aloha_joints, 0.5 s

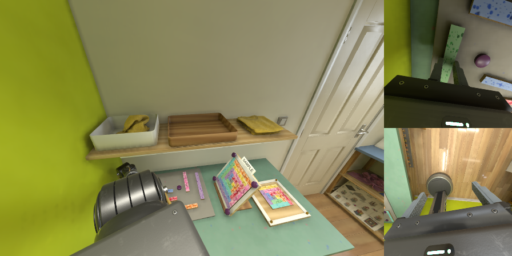R joints 120 41 -107 120 -82 21 167, 458 -279 454, 0 0 -100, 0 -100 0, 110. L joints -1 38 99 41 20 -78 -44, 10 804 28, 1 0 -100, 95 -30 1, 25. Torso joints 926. Base. Head 61 28. Camera 95 80 850, 43 77 -47, 87 -49 0
[-0.011, 0.658, 1.724, 0.713, 0.351, -1.355, -0.775, 0.22, 2.089, 0.718, -1.865, 2.087, -1.430, 0.362, 2.908, 1.00, 0.926, 0.000, 0.000, 0.000, 1.063, 0.488]

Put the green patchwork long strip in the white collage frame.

[-0.009, 0.612, 1.678, 0.852, 0.390, -1.455, -0.789, 0.16, 2.089, 0.720, -1.865, 2.087, -1.430, 0.362, 2.906, 1.00, 0.926, 0.000, 0.000, 0.000, 1.061, 0.490]
